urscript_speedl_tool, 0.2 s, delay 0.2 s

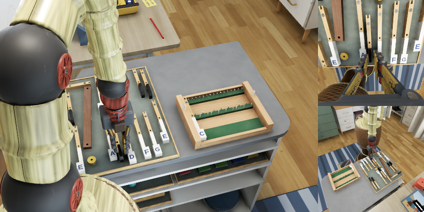R -116 976 696, 0 100 -1, 96 0 27, 17. Base. Camera 1754, 0 75 66, 100 -1 0

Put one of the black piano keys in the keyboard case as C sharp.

speedl(in_tool([-0.001, 0.000, 0.012, 0.00, 0.00, 0.00]), a=5)
rq_move(255)
set_base([0.000, 0.000, 0.00])
